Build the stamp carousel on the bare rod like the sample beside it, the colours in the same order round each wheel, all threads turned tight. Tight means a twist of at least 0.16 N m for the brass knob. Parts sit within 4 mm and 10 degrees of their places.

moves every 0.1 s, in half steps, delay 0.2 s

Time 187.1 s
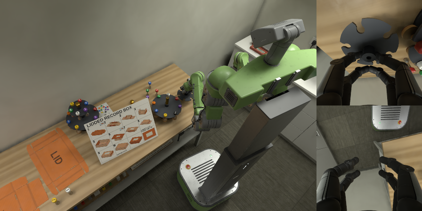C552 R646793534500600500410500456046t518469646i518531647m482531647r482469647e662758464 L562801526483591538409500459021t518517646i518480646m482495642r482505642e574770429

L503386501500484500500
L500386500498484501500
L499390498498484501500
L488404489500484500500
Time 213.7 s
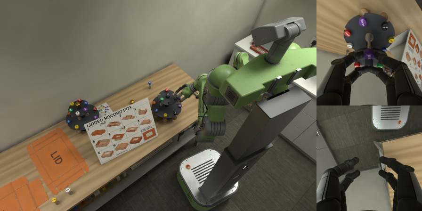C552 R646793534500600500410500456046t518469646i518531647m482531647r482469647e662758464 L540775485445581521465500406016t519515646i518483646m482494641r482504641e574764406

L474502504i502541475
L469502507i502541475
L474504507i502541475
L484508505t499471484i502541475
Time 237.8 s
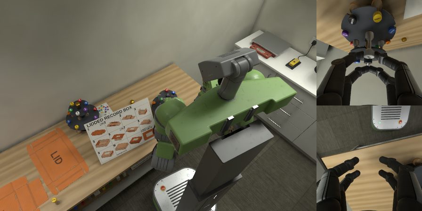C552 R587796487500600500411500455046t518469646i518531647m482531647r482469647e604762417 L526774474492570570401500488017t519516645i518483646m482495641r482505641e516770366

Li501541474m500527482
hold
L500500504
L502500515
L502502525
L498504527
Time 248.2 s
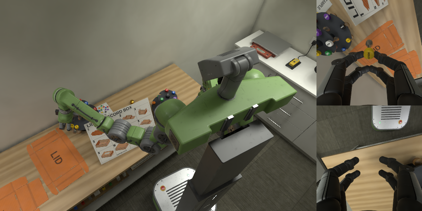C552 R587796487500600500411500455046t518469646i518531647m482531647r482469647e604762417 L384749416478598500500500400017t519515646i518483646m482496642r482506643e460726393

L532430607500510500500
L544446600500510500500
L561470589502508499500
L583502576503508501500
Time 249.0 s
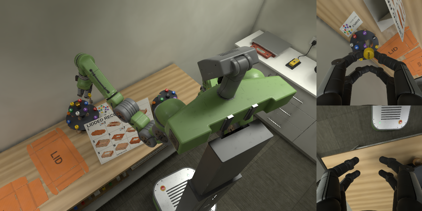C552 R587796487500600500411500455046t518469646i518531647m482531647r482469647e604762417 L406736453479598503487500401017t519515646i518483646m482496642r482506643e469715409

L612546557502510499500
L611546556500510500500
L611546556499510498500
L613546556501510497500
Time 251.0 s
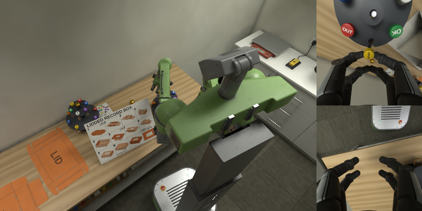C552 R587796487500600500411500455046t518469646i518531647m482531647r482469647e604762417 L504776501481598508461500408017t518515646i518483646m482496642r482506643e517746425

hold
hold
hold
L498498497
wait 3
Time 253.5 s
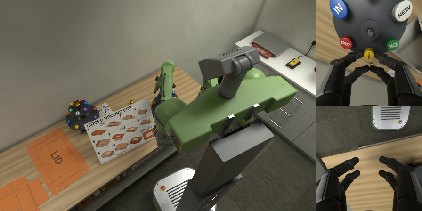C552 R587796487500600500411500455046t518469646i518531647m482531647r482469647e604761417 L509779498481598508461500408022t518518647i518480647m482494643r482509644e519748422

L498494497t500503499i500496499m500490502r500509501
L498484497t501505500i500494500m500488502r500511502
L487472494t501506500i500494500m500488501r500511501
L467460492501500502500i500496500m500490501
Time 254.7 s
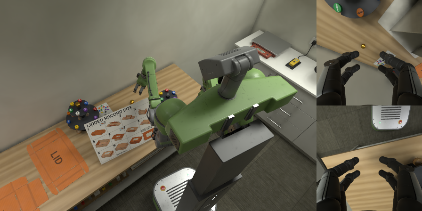C552 R587796487500600500411500455046t518469646i518531647m482531647r482469647e604761417 L471771494474596511462500407046t519531647i518469646m482469647r482531646e504746421

L465508494
L488502496
hold
hold
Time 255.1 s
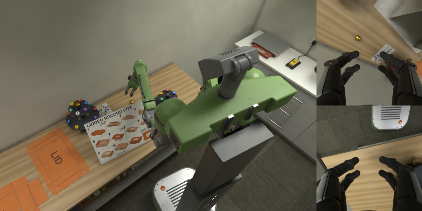C552 R587796487500600500411500455046t518469646i518531647m482531647r482469647e604761417 L462773494472595512463500407046t519531647i518469646m482469647r482531646e501747420

hold
hold
B500499500
B501495502
B503486505
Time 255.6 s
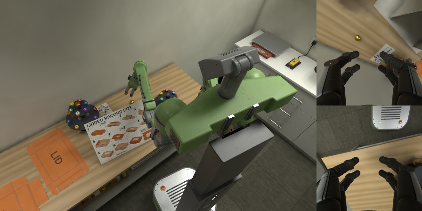C552 R587796487500600500411500455046t518469646i518531647m482531647r482469647e604761417 L462774494472595512463500407046t519531647i518469646m482469647r482531646e501748420

B505476508
B507467511
B508459514
B510452516
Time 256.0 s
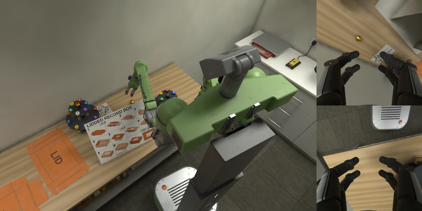C552 R590796491500600500411501454046t518469646i518531647m482531647r482469647e611762424 L465774495472595511465501407046t519531647i518469646m482469647r482531646e507747424

B511446518
B512442520
B513439522
B513438522
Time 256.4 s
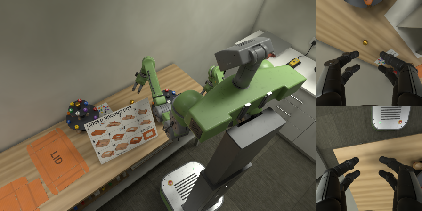C552 R602796506500600500414500449046t518469646i518531647m482531647r482469647e626761440 L476774504471595510469500405046t519531647i518469646m482469647r482531646e522748435

B513438521
B513440520
B512444519
B511450518
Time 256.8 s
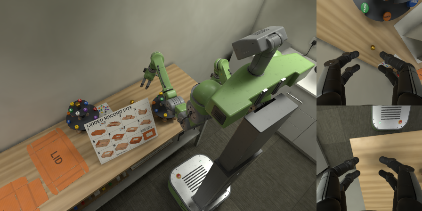C552 R614796525500600500417500444046t518469646i518531647m482531647r482469647e642761460 L489774515470595508475500403046t519531647i518469646m482469647r482531646e539748449

B509456516
B507464513
B505472509
B504482506
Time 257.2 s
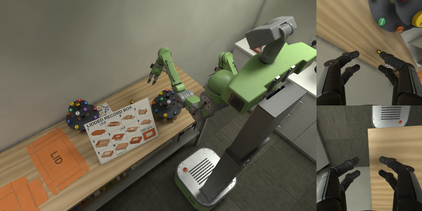C552 R623796540500600500420500440046t518469646i518531647m482531647r482469647e653761475 L499774524470595506480500402046t519531647i518469646m482469647r482531646e551748459

B502491503
hold
hold
hold
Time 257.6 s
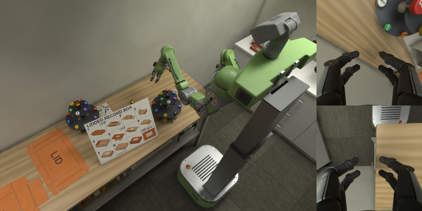C552 R626796545500600500421500439046t518469646i518531647m482531647r482469647e656761479 L502773527470595506482500402046t519531647i518469646m482469647r482531646e554748462

hold
hold
hold
hold
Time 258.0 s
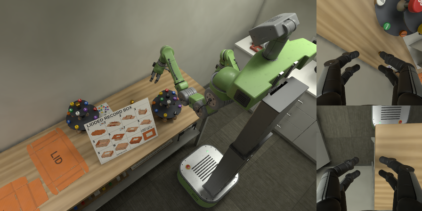C552 R625796544500600500421500439046t518469646i518531647m482531647r482469647e656761479 L501774527470595506482500402046t519531647i518469646m482469647r482531646e554748462

hold
hold
L486510497t500501500i500499500m500499500r500501500
L467526497501500502500
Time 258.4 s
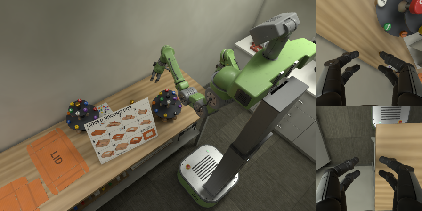C552 R626796545500600500421500439046t518469646i518531647m482531647r482469647e656761480 L502774527470595506482500402046t519531647i518469646m482469647r482531646e554748462

L440548498500500504500
L418568497501498506500m500499500
L402580495501498506500
L397582494503498508500
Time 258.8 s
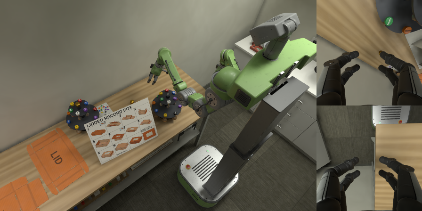C552 R626796545500600500421500439046t518469646i518531647m482531647r482469647e656761480 L495779527469595506482500402048t519532647i518468646m482469647r482532646e551749462

L399582490503498508500
L407580480503500508500
L423572456503500508500
L440564438504498507500
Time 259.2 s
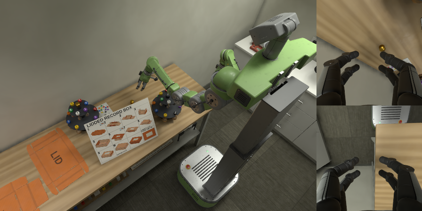C552 R625796545500600500421500439046t518469646i518531647m482531647r482469647e656761479 L473797526465594505484499401048t519532647i518468646m482468647r482532646e543748463

L463546438504498507500
L479528452
L493512474
L499502491
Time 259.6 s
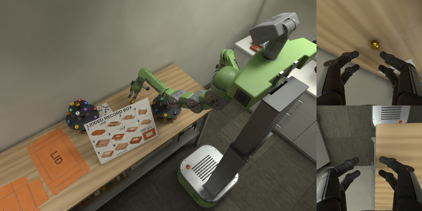C552 R625796545500600500421500439046t518469646i518531647m482531647r482469647e656761479 L460811515461592506485500401048t519532647i518468646m482468647r482532646e539752456

hold
hold
L498514501498500501500t500497500i500503500m500503500r500498500
L494530501t500496499i500505499m500505499r500495499
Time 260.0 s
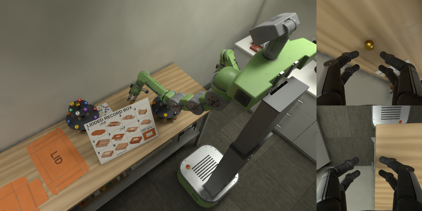C552 R625796545500600500421500439046t518469646i518531647m482531647r482469647e656761480 L459812513460592507485501401048t519532647i518468646m482468647r482532646e539753455

L489540502t500486497i500520495m500520495r500481495
L489542502501500502500t500499500i500501500m500501500r500499500
L491536501t500492498i500512497m500512497r500488497
L494526499t500505502i500492503m500492503r500507503
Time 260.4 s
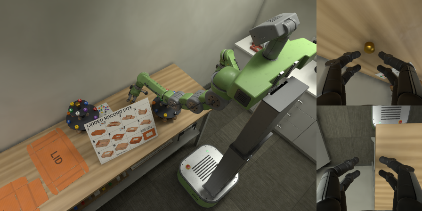C552 R625796545500600500421500439046t518469646i518531647m482531647r482469647e656761479 L457819514460591506485499401027t519523645i518480644m482479644r482521644e537750457

L497510499i500493502m500493502
Lt500506501i500491502
Lt500502500i500497500
Lm500499500
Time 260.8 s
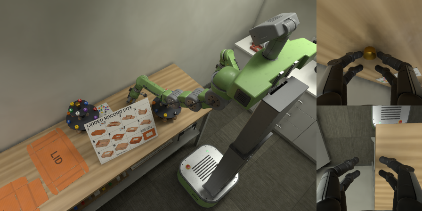C552 R625796545500600500421500439046t518469646i518531647m482531647r482469647e656761479 L456824514460591506485500401035t519526646i518475646m482475646r482524646e536749458

L502498499t500497500i500503500m500503500r500497500
L502500499t500492500i500508500m500509500r500491500
Lt500488500i500512500m500512500r500488500
Lt500488500i500512500m500512500r500487500
Lt500502500i500501500m500506500r500494500
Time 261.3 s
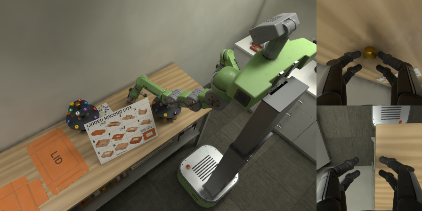C552 R625796545500600500421500439046t518469646i518531647m482531647r482469647e656761479 L456824514459591506485500401030t519523647i518477647m482478647r482522647e535749458

Li500500499m500505500r500495500
Lt500485494i500520492m500515493r500485493
L502488499t500472488i500535483m500530483r500470482
L505470497t500465482i500545473m500536474r500464473
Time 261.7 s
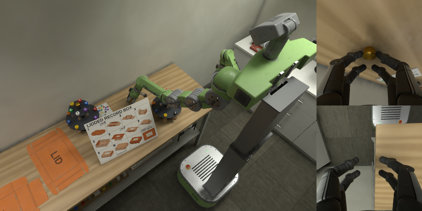C552 R625796545500600500421500439046t518469646i518531647m482531647r482469647e656761479 L456824514459591506485500401029t519523647i518478647m482486647r482513647e535749458

L523444495t500467483m500531478r500469478
L547424492t500471485i500542476m500527482r500473482
L569408490t500472485i500542475m500528481r500472481
L587400488t500480489i500529481m500531479r500468478
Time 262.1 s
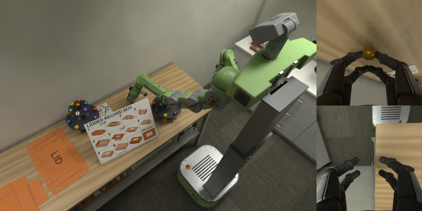C552 R625796545500600500421500439046t518469646i518531647m482531647r482469647e656761479 L457818514459591506485500401019t519516646i518481646m482495642r482504642e538752456

L596400487t500482490i500526484m500530480r500470480
L597404489t500508505i500492506m500494504r500507504
L564440493t500505503i500498503m500500502r500500502
L524478497t500493497i500512494m500515493r500486493
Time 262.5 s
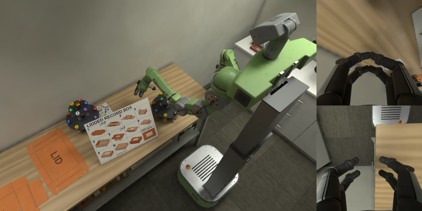C552 R626796545500600500421500439046t518469646i518531647m482531647r482469647e656761479 L474798511459591507484500401000t519505642i518496641m482495642r482504643e549758450

Lt500502502i500495502m500496502r500505502
Lr500506502
Lt500503502m500495502
hold
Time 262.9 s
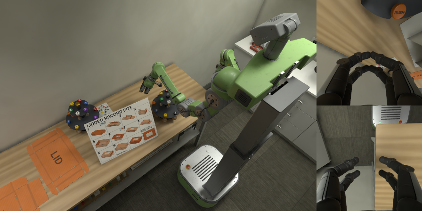C552 R626796545500600500421500439046t518469646i518531647m482531647r482469647e656761480 L482790510459591506485500401000t519508645i518495643m482494645r482506645e553759449

hold
R519498512507496493500 L503492498t500501500m500499500r500501500
R538496530514492484500e498494501 L503486498t500507500i500493500m500493500r500507500e499500503
R559490553523486473500e499492503 L503478498501502502500t500512500i500488500m500488500r500512500e498498504
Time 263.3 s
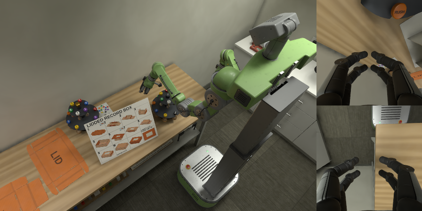C552 R625796545500600500421500439046t518469646i518531647m482531647r482469647e656761480 L482791510459591506485500401007t519511647i518489646m482489647r482511646e553759450

R575482571532482464500e499498503 L503468498t500516500i500484500m500484500r500516500e498496504
R587466589538476455500 L505456497500504504500t500513500i500486500m500486500r500514500e498492504
R589452605544474449500 L508446495500504504500e499488506
R582436612547472447500 L510438494500504504500e497484507
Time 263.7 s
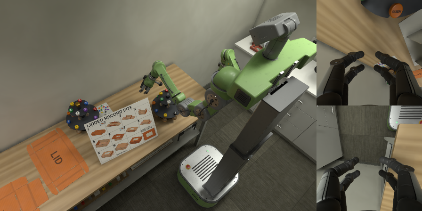C552 R637794556517597516429523433046t518469646i518531647m482531647r482469647e656761480 L482786510459591507484500401030t519523647i518478646m482478647r482522646e552759450

R570424612547470447500 L510432494500504504500e496480509
R553412611545468448500 L512434493500504504500
R536404607545468448500 L514438489500504504500
R517398603545466448500 L520444483500504504500
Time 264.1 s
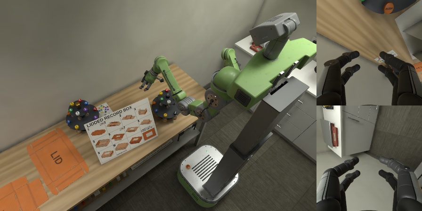C552 R655782580543576549459564435046t518469646i518531647m482531647r482469647e655763482 L484774509456589509481500402046t519531647i518469646m482469647r482531646e552756451

R500396597546464450500 L527450476500504504500
R481394590545462451500 L535460469500504504500
R465396583542462450500 L540466466500504504500
R447402578539460449500 L545474460499506503500
